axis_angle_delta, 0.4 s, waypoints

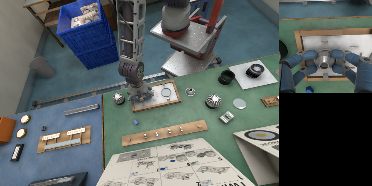R 755 123 20, -1 0 -100, -78 63 0, 29, tips 19 -25 131, 18 20 131, -18 22 130, -18 -27 131. Base. Camera 926 407 655, -25 -43 -87, -66 73 -17

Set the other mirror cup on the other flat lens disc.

position: -1.5 1.5 3.0; rotation: 0.04 -0.09 0.99 2.9; gripper: 4.4; thumb: 0.0 -0.6 0.0; index: 0.0 1.1 0.0; middle: 0.0 0.7 0.0; ring: 0.0 -0.6 0.1
base: 0.0 0.0 0.0
